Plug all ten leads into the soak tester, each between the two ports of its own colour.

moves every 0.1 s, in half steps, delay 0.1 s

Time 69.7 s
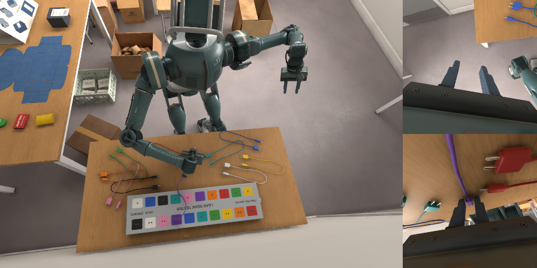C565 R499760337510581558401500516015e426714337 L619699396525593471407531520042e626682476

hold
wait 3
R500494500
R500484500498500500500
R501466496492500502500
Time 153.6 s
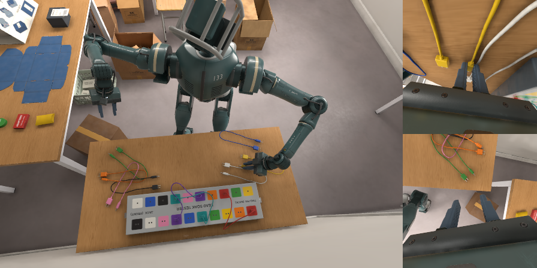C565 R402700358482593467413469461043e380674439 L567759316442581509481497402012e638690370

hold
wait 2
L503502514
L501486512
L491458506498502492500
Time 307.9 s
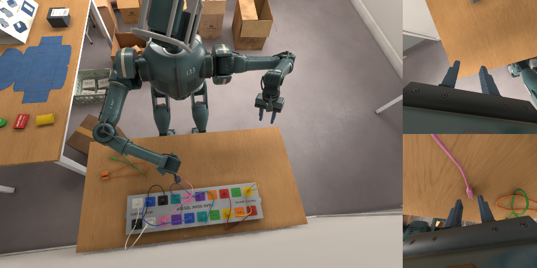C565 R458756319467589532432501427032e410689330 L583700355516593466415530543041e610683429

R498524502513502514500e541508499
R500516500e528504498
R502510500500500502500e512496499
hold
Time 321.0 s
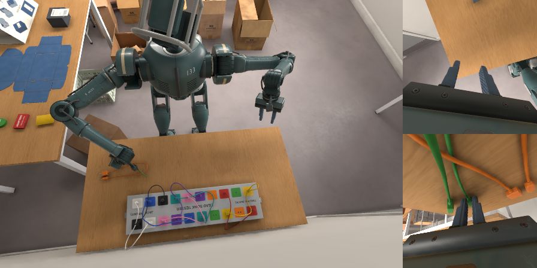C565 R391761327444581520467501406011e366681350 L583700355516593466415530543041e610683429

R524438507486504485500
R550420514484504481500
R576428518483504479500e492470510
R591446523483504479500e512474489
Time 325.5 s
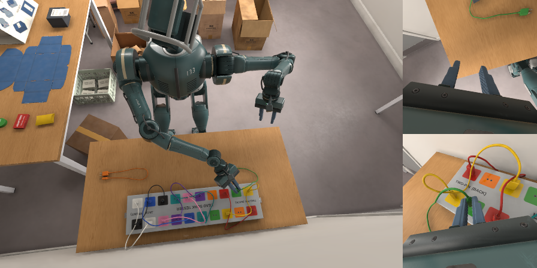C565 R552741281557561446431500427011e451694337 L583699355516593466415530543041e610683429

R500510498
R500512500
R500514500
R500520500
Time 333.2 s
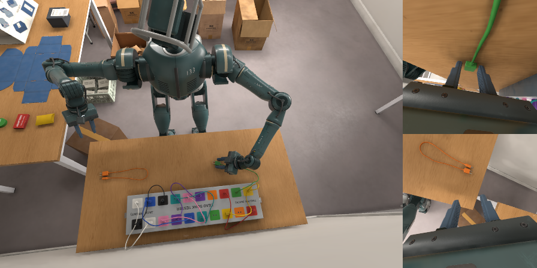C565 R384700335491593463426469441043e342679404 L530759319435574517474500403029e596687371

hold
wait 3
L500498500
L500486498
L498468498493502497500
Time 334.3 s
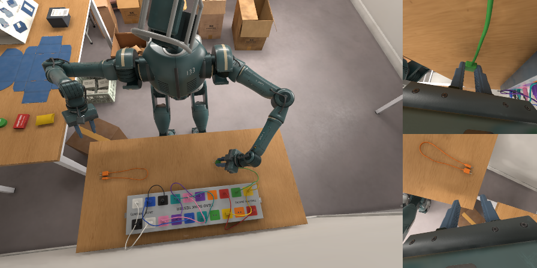C565 R384700334491593463426469441043e342679404 L530751318439578512470491405021e598682374

Re501504496 L497458476470512486500e502464500
L496462470470514486500
L497464468470514484500
L494464464470516484500
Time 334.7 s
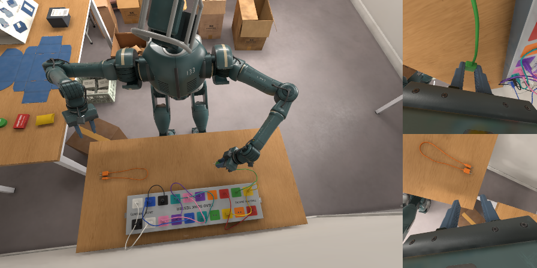C565 R384700334491593463426469441043e342680404 L529742313448585499460474412021e598675374

L496468462470516484500
L495472460471514482500
L494474460471514482500
L495474458473514481500
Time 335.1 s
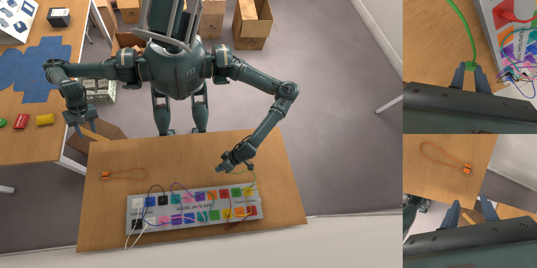C565 R384700334491593463426469441043e342680404 L528734305458589484446462425021e596670372

L495478456473516481500
L494480454473516479500
L494484454475514479500
L494486452475514479500
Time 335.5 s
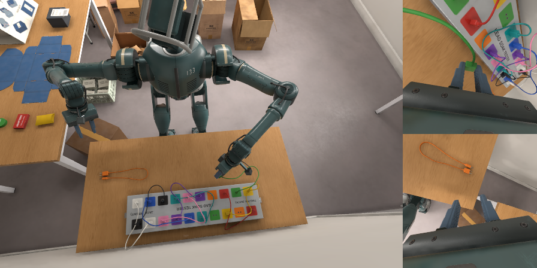C565 R384700334491593463426469441043e342680404 L527729296469590470432457441021e592666368

L494488452475514477500
L494492452476514476500e470480476
L494494452476514476500
L493496450476514476500
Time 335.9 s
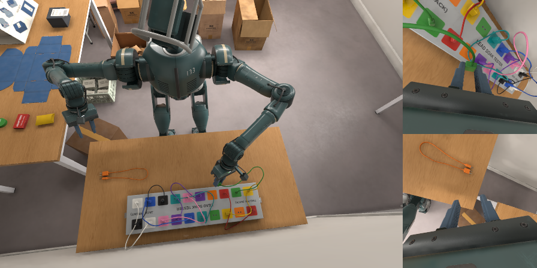C565 R384700334491593463426469441043e342680404 L525727286479588458421459455021e586662363

L493500450478514474500
L492504453478514474500
L492508453478514474500
L495516456480512472500
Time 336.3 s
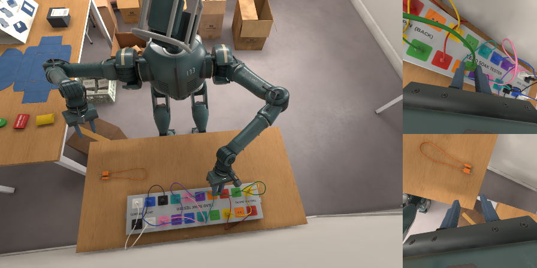C565 R384700334491593463426469441043e342680404 L524727274491582444409471472021e579661357

L497524460482512471500
L497532466480512472500
L499540476482512471500e469516478
L499538484485510477500
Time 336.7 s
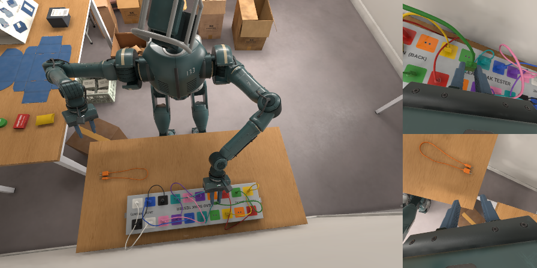C565 R384700334491593463426469441043e342680404 L523732266502574432402488484021e572664352

L500532490488506484500
L501524496494502491500
L500514498
L500506500
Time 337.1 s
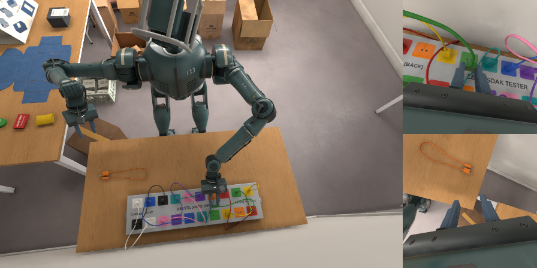C565 R384700334491593463426469441043e342680404 L522739263508567426401500489021e568668349

L500502500
hold
hold
hold
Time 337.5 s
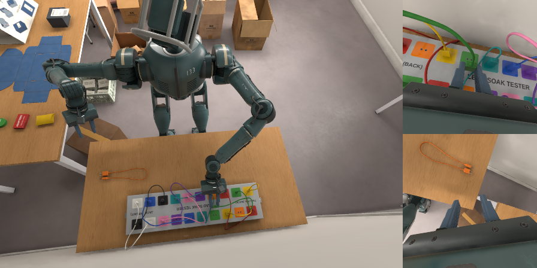C565 R384700334491593463426469441043e342680404 L522740263508567426401500489021e568668348

hold
hold
hold
L502500483498500500500
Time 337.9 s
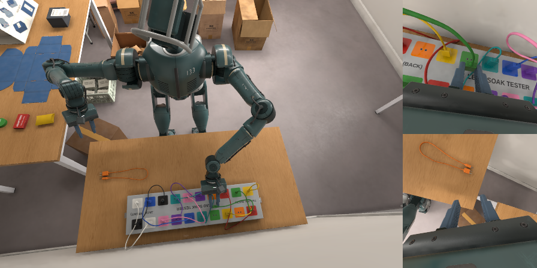C565 R384700334491593463426469441043e342680404 L522740263508567426401500489021e568668348

L503500469496500501500
L505502464
L503502467
L501504477
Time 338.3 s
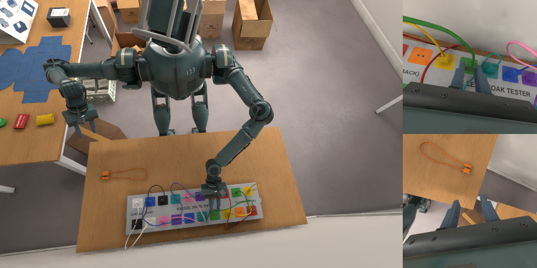C565 R384700334491593463426469441043e342680404 L523740258508566425401499489021e566670347

L502508489
L501510496
L500510498e493500497
L500510500
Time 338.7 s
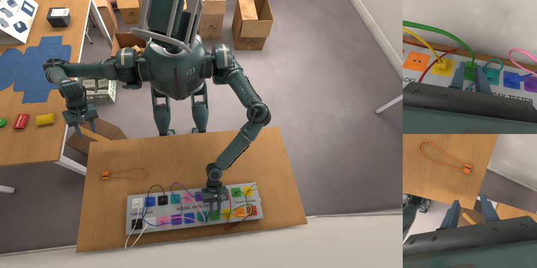C565 R384700334491593463426469441043e342680404 L523741254508566425401499489021e564672346

L500512500
L500520500
L500522500
L500518500
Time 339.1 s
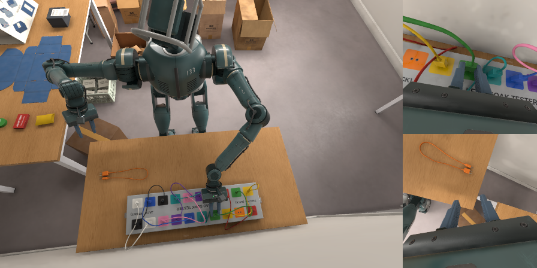C565 R384700334491593463426469441043e342680404 L523744254508566425401499489021e563673346

L500516500
hold
hold
L500524500
L500538500
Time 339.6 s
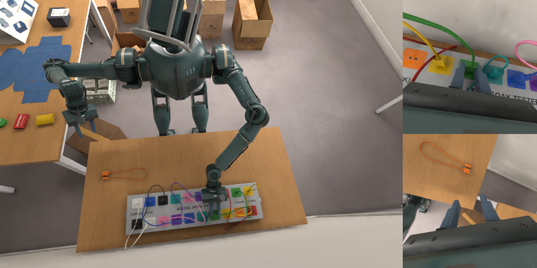C565 R384700335491593463426469441043e342680404 L523745254508565424401500489021e563674346

L500542500
L500542500
L500540500
L500536500
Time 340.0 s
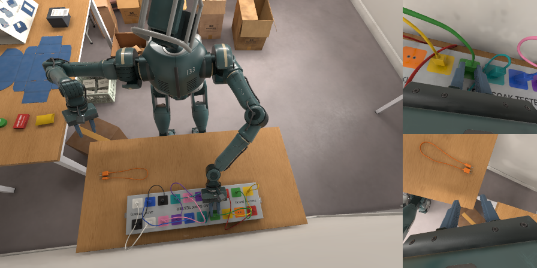C565 R384700335491592463426469441043e342680404 L524747254508563423401499489021e563676346

L500520500
L500504500
L498496500e496486499
L498492500
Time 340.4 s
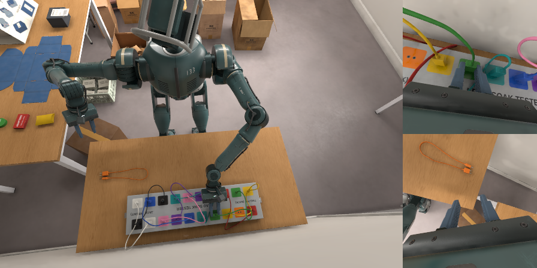C565 R384700334491593463426469441043e342680404 L524747254508565424401499489021e563676346

hold
hold
R503508493503494503481 L498490502500500500514
R505518485508486507500
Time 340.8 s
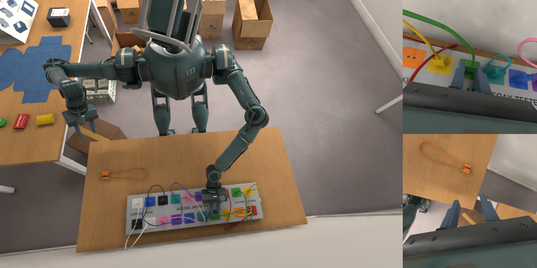C565 R384700334491593463426469441043e342680404 L524747254508566425401499489021e562675345

R508532470511480512500 L499486513
R513544454513474514500 L499480525500500500508
R515552448516472515500 L498460546502502498500
R515554446515472513500 L495444564505504495500e531446522
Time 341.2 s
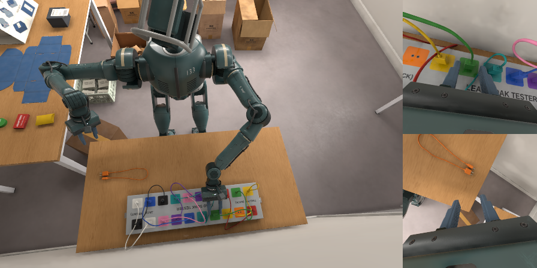C565 R386706328488594469437469428043e343677396 L523743257508566425401499489042e565672347

R515554446515470513500 L498436576510506492500e533432530
R513556448515470513500 L506438583514508489500e534432536
R515558448515472511500 L521444586516510488500e542440544
R514558450515472511500 L537454586516510488500
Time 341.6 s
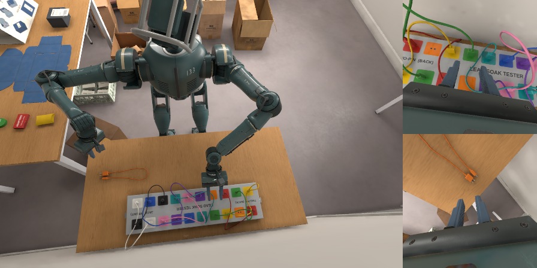C565 R389718316484596478458473413024e346675382 L523730273508570429400506494042e572659353

R512560452517470511500 L551464585516510488500e566478561
R513562456516470509500e527500445 L561470583514510489500e570490567
R512564461516470509500 L565472582514510489500e565488574
R509566467516470509500 L563474583516510488500e564500576
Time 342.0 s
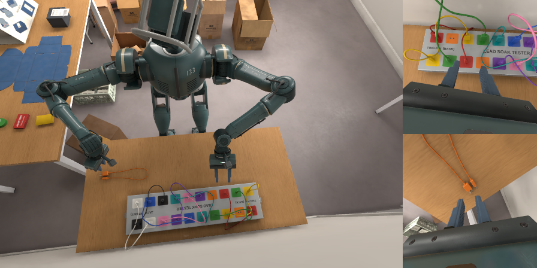C565 R392732306481597487480483404024e352675369 L533721291509576435401514503042e586653366

R507566476518470508500 L563474583516510488500e565518582
R506556482516472507500 L565472582516510488500
R502540491513478505500 L565472582516510488500
R502524498509484502500 L562472581514512491500
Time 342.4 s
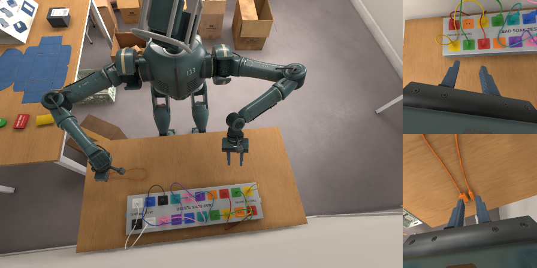C565 R393746300477597495503495400024e358678359 L547715309511581443403522512042e599654384

R500510500504492501500 L562474581514512491500
R500502500 L565474582516512490500
L565474582516512490500
R500500500500500500500 L565474582516512490500
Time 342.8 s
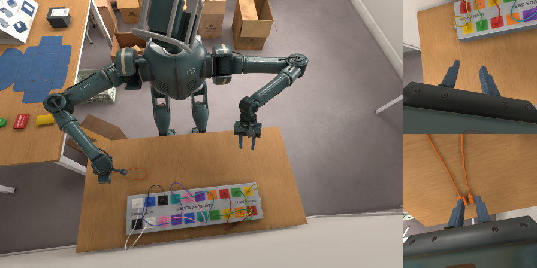C565 R394749300476597497510500401024e359679357 L561709326513586450407527523042e609663405

L565472582516512490500
L562472579515512493500
L556476572515512493500
L550480563517512492500
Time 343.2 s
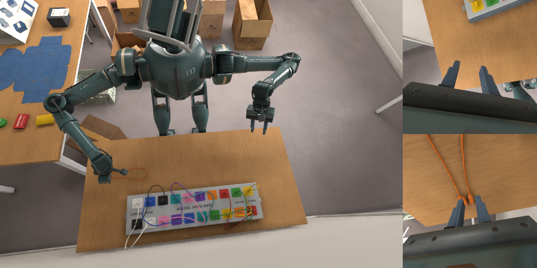C565 R394749300476597497511500401024e359679357 L573704342514589457410530533042e611678422

L536486545515510493500
L522490528509506496500
L511496512505502497500
hold
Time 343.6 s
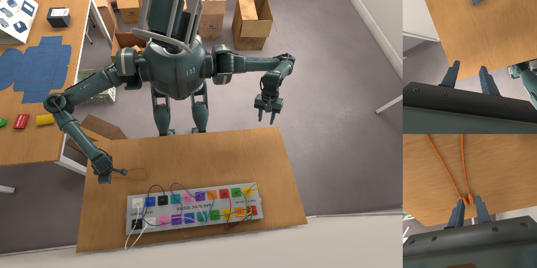C565 R394749300476597497510500401024e359679357 L582700354516592465415531543042e610685428

L500500500
hold
hold
R500508500499500506500
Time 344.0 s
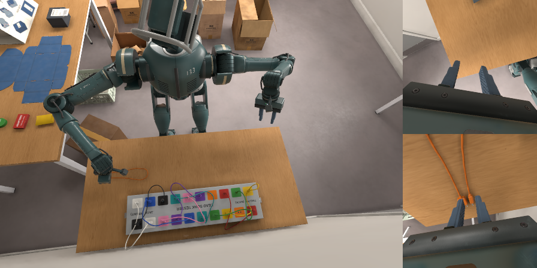C565 R394749300476597497510500401024e359679357 L583699354517593466415531543042e610685428

R498518500497500515500
R498528498497498525500
R498536498497498531500
R498538498497498533500
